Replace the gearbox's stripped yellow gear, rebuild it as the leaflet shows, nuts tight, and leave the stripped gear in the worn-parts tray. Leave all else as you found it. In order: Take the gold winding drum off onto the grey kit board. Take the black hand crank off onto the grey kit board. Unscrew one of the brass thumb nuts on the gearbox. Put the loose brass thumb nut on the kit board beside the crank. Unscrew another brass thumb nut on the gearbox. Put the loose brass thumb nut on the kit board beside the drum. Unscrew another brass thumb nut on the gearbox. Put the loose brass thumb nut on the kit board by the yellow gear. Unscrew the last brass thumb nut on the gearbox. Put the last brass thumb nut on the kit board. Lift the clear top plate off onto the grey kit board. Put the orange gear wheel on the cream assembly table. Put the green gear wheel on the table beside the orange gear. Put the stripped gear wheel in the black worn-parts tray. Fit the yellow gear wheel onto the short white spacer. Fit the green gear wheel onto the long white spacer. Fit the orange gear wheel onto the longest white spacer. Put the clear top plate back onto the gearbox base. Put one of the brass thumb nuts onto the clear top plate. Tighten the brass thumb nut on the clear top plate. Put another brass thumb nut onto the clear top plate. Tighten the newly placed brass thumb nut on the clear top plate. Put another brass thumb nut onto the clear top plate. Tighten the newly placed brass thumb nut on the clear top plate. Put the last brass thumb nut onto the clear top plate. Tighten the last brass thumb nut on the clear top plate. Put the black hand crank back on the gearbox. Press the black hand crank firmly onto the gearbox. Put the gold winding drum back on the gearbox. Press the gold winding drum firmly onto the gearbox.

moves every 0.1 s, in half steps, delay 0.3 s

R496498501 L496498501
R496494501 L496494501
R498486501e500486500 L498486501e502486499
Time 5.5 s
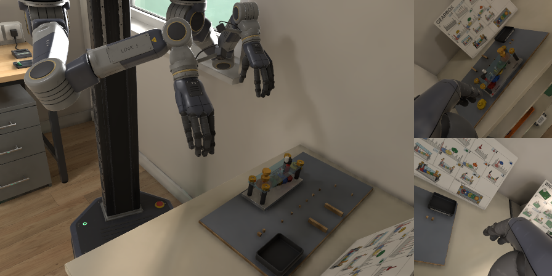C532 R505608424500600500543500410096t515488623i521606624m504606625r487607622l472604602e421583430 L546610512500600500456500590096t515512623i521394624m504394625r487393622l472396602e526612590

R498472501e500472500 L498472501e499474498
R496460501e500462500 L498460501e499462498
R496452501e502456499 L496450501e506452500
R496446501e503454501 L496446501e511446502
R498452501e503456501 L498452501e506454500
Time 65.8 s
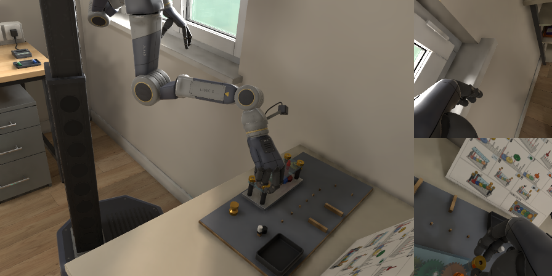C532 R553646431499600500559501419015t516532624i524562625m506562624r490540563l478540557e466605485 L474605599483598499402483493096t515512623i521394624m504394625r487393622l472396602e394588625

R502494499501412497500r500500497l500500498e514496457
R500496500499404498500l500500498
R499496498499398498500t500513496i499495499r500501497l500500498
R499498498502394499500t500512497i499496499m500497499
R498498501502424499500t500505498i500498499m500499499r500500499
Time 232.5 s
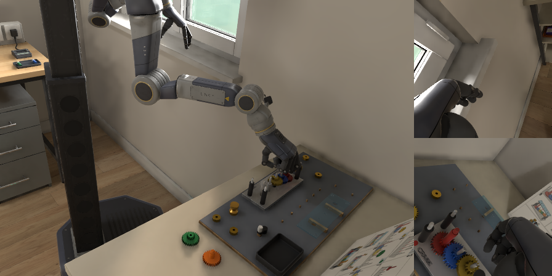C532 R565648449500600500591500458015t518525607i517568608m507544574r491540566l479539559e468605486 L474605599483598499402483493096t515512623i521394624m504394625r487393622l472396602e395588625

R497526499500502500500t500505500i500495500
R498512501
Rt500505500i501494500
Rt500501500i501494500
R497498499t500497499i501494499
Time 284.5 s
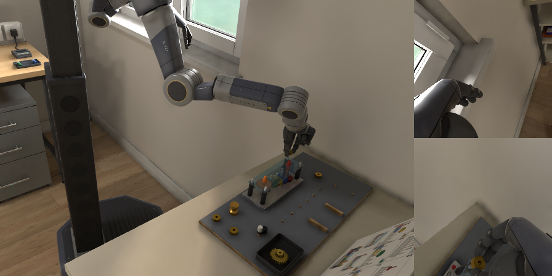C532 R576643470500600501558500581014t515532624i523562625m506561625r490542556l478542551e492597471 L474605599483598499402483493096t515512623i521394624m504394625r487393622l472396602e394588625

R499504498
R499506498
R498506501
R498506501
R497506499
R497506499
R498506501
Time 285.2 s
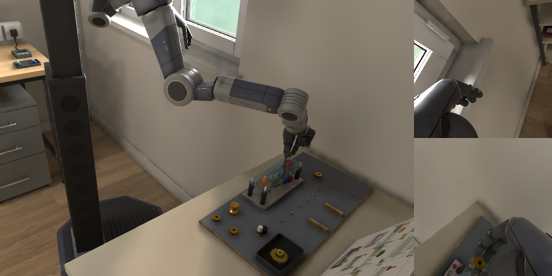C532 R576644470500600501558500581014t515532624i523562625m506561625r490542556l478542551e492597471 L474605599483598499402483493096t515512623i521394624m504394625r487393622l472396602e394588625

hold
hold
R497498499500546500500
R497498499500592500500
R498496501499606498500
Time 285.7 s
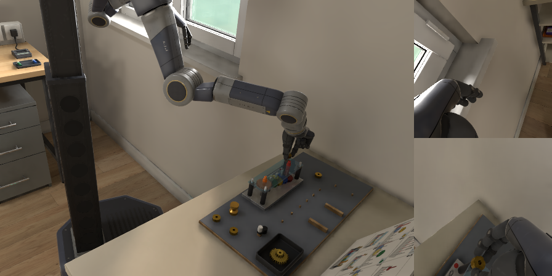C532 R576646470500600501558499581014t515532624i523562625m506561625r490542556l478542551e492597471 L474605599483598499402483493096t515512623i521394624m504394625r487393622l472396602e394588625

R499496503499606498500t500513496m500495498r499501500e440522556
R501496502500600500500e460512555
R503496501500594500500e479504548
R502496499497592499500e496500546
R502496499497594499500e513496548
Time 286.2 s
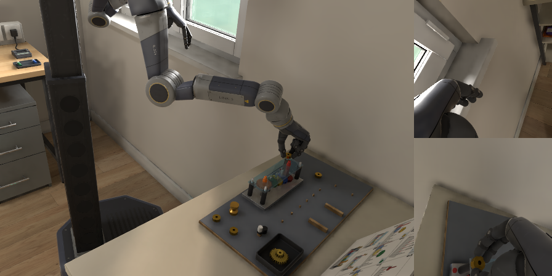C532 R576646470500600501599500510014t514532624i523561625m506561625r490542556l478542551e476604485 L474605599483598499402483492096t515512623i521394624m504394625r487393622l472396602e394588625

R500498500497584499500t502509498i500497499m500496499e525492544
R498500501498546501500t500502500i500499500m500499500
R498500501500502500500t500499500i500501500m500501500
R499498498500456500500t500498500i500503500m500502500e486506473
R501496496501422502500t501497500i500504500m500504500e484506455
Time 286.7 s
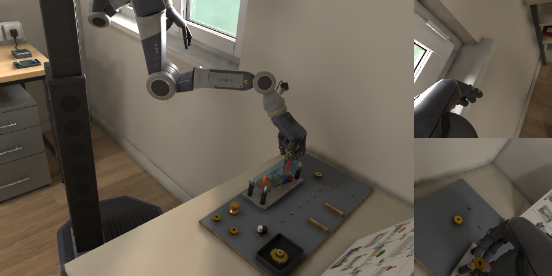C532 R576646470501600500576499435015t513532624i524561625m506561626r489543556l478542551e477603496 L474605599483598498402483493096t515512623i521394624m504394625r487393622l472396602e395588625

R501496496500410500500i500503500e494502455
R502498499500408500500e508500457
R501500502500406500500e522496449
R497498499502400499500
R495500498502396499500
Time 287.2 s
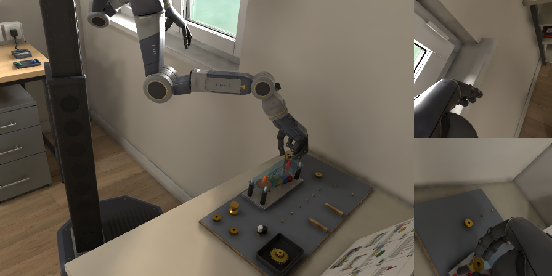C532 R576645470500600500599500486023t514527625i524565625m506565626r489543556l478542551e476604486 L474605599483599499402483493096t515512623i521394624m504394625r487393622l472396602e394588625

R497500499502392499500r500499502l500499501
R497498499502408499500t501503500i500499501m500499500r501497510l501497509
R497498499502450499500t501507499i500499500m500497499r501498509l501498508
Rt501503500i500499500m500498500r500499507e510492486
R496500501500500500500t501503499i500498499m500498499l500500502
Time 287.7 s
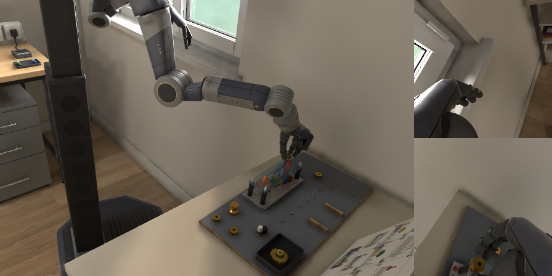C532 R576646470500600500569500573023t514527625i524565625m506566626r490542557l478541552e491598473 L474605599483598499402483492096t515512623i521394624m504394625r487393622l472396602e394588625

R498498501500520500500t501508498i500496499m500497499r500500499l500500499
R498496501500560500500t502513496i499493498m500494497r500500497l500500497
R498496501500594500500t502514496m500495498l501500497
R499494503500606500500i499494498r500500497l501501497
R501494504499604498500r500500497e446518552
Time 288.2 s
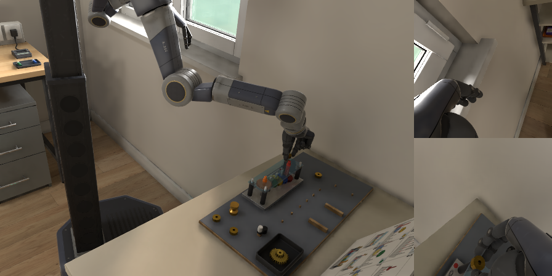C532 R576646469500600500568500573016t514531624i524563625m506562625r490540565l479539559e487600474 L474605599483598499402483493096t515512623i521394624m504394625r487393622l472396602e394588625

R503494503499600498500l500500498e466510553
R504494501499596498500t504513496r500500497l500500498e486502548
R504494499499594498500e502498546
R502494499497594499500i499495499l500500498
R501496502497570499500t502506499i499498500m500499500l500500499
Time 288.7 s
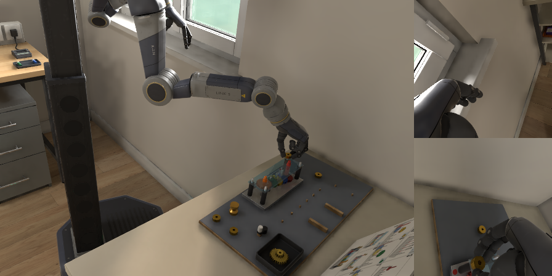C532 R576646470499600501599501486014t513532624i524562625m506561624r490540561l479540555e475604488 L474605599483598499402483493096t515512623i521394624m504394625r487393622l472396602e395588625

R501498502499532496500t499500500i500500499m500501500r500500501l500500501
R502498499499484498500t500498500i500501500m500502500
R501496497500438500500t500498500i500503500m500502500e484504478
R501494497500416500500i500502500e486504462
R501496497500410500500m500501500e497502456
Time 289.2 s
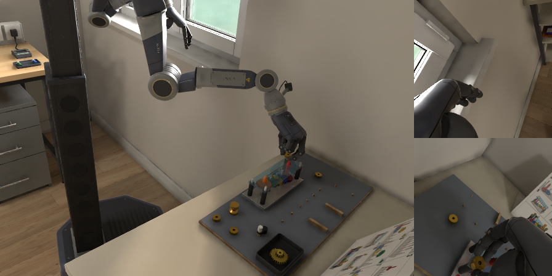C532 R576646470501600500577500436016t512531624i524562624m506562624r490540559l478540553e476604492 L474605599483598498402483493096t515512623i521394624m504394625r487393622l472396602e394588625

R499498498500408500500i500499500e511498454
R499498498502404499500e526492448
R497498499502400499500t500501499
R497500497500396500500
R497504499502392499500
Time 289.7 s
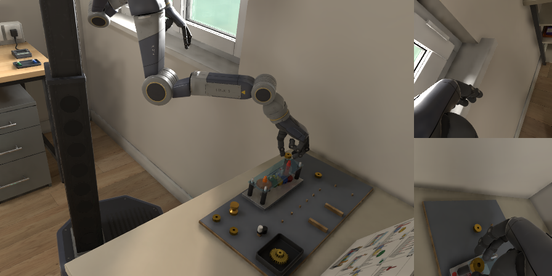C532 R576645470500600500599500511021t513528624i524564625m506564624r490540560l478540554e478603480 L474605599483598498402483492096t515512623i521394624m504394625r487393622l472396602e394588625

R497502499502424499500
R497498499502468499500
hold
hold
hold
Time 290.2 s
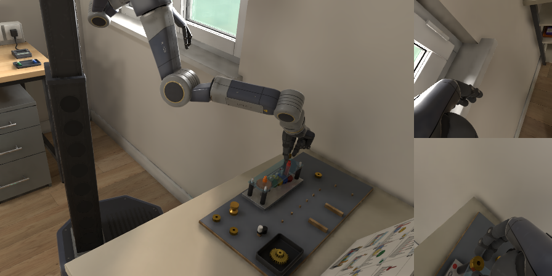C532 R576646470501600500559500581020t513529624i524563625m506564624r490540560l478540554e491597470 L475605599483598499402483492096t515512623i521394624m504394625r487393622l472396602e394588625

Rt501499500i500501500m500501500r500500502l500500502
R498500501t502503501i500499501m500498501r500500506l500499506
Rt502502500i499500500m500500501l500499505
R498500501t502507498i499497499m500497499r500501501l501500501
R498500501500502500500t502512496i499495498m500495497r500500497l501501497
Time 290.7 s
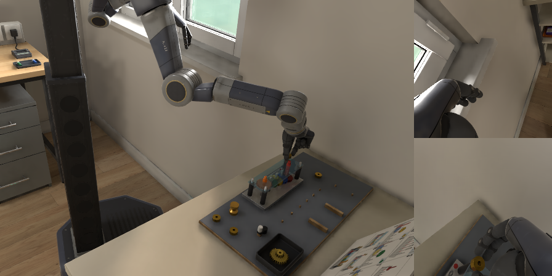C532 R576646470500600501558499581020t513529623i524564625m506564624r490540561l478540555e491597470 L474605599483598499402483493096t515512623i521394624m504394625r487393622l472396602e394588625

R498498501500516500500t502512497m500495498
R498498501500556500500i500495499r500500497l501500498
R498496501500592500500r500500497l500500498
R499494503500604500500t502512497i499494499m500497499l500500498
R501494504499602498500i499493498m500496499r500500497l500500498
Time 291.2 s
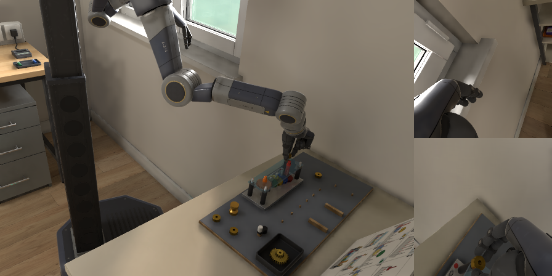C532 R576646469500600500567500574015t515532623i523562625m506561624r490540562l479540556e487600473 L474605599483598499402483493096t515512623i521394624m504394625r487393622l472396602e394588625

R503494503499598498500l500501498e465510549
R503496501499594498500e484504550
R503496501499592498500t504513496r499501498l500501498e502500546
R502496499499594498500e517496547
R501496502497576499500t502508498i499497499m500498499
